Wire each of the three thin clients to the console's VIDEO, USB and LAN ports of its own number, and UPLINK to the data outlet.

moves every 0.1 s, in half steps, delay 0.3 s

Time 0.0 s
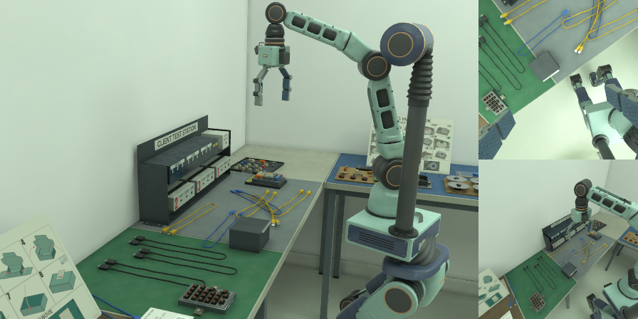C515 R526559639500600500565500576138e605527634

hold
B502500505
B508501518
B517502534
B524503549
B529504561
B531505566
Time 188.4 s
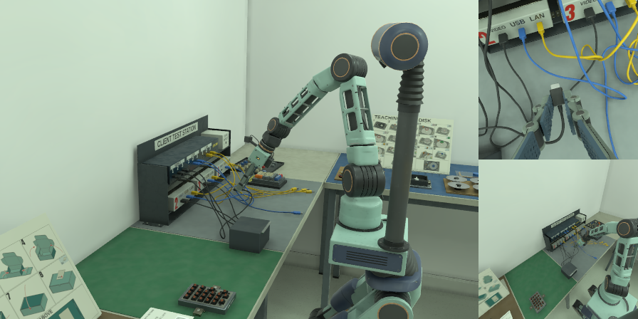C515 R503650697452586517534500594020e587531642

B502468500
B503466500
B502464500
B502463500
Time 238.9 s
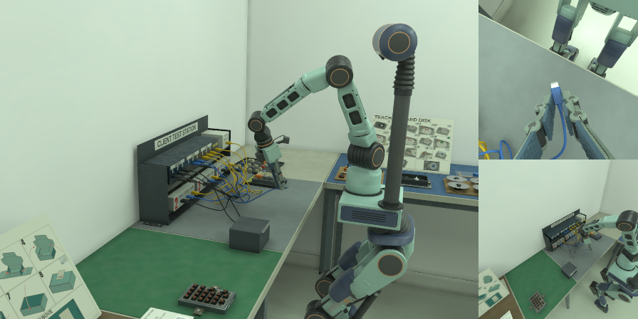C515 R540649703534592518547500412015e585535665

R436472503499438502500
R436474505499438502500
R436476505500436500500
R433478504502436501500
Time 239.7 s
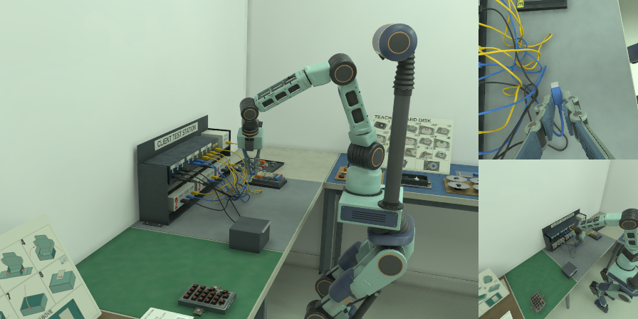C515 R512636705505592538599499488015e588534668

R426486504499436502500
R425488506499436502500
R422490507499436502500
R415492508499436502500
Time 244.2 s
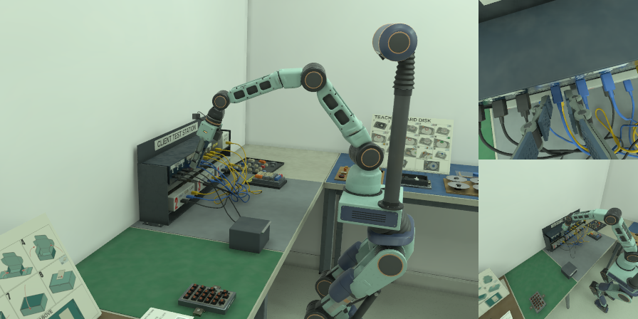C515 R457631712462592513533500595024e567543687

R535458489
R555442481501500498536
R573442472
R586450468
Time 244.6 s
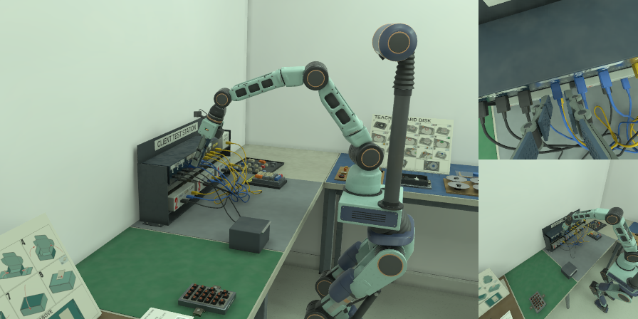C515 R460628711462592513533500595024e569541687

R591466468500500500500
R583478471
R560490479
R536496487
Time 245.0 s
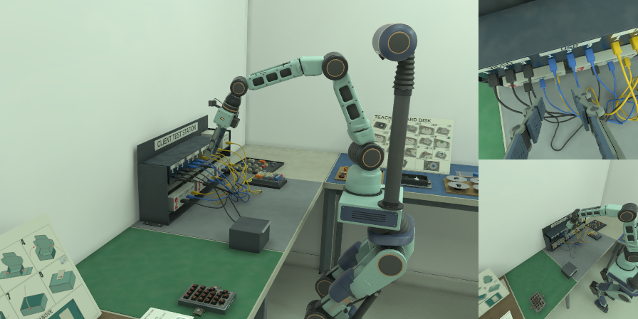C515 R476616705462592513532500595055e585532685

R517498493
hold
hold
hold
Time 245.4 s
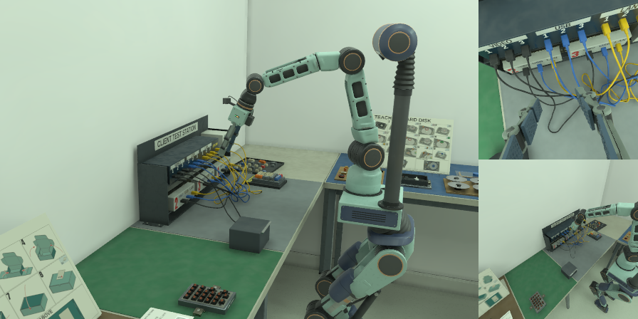C515 R487614701462592513532500595060e599527686

hold
hold
hold
hold
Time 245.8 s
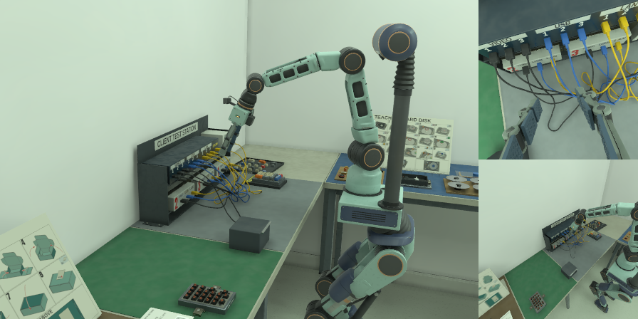C515 R488614700462592513532500595060e599527686

hold
hold
hold
hold
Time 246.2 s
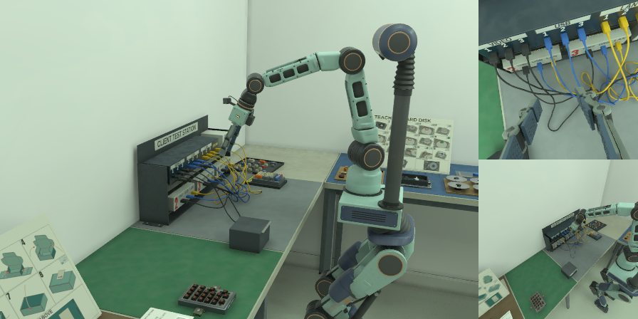C515 R488614700462592513532500595060e599527686

hold
hold
hold
hold
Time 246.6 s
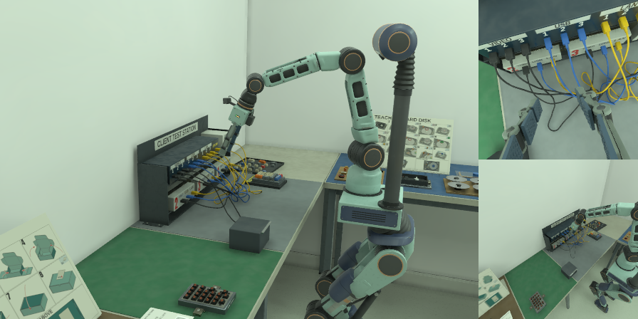C515 R488614700462592513532500595060e599527686

done
